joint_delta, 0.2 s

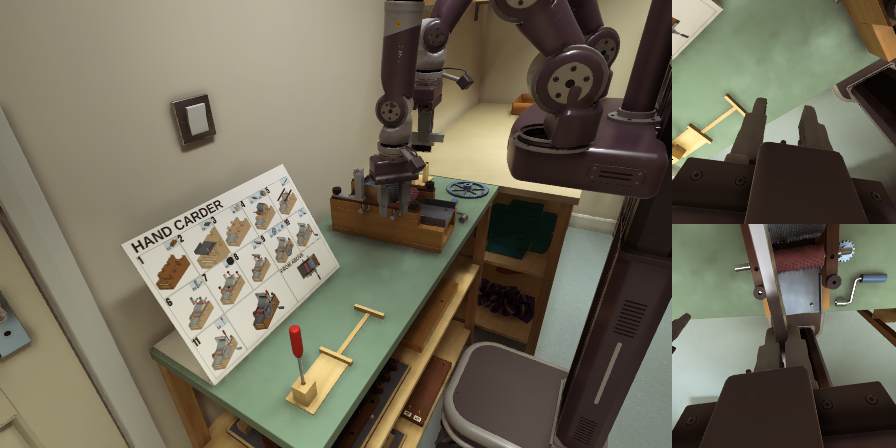R joints -43 31 -2 112 -1 37 36, 345 76 302, 1 0 -100, 14 -99 1, 9. L joints 15 32 14 128 -2 5 -58, 337 265 190, 1 0 -100, -71 -70 -1, 36. Torso joints 819. Base. Camera -5 954 581, 52 -71 -48, -83 -56 -7

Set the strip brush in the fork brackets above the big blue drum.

R531521499473502506352491 L500500500499497501504500 B500500500
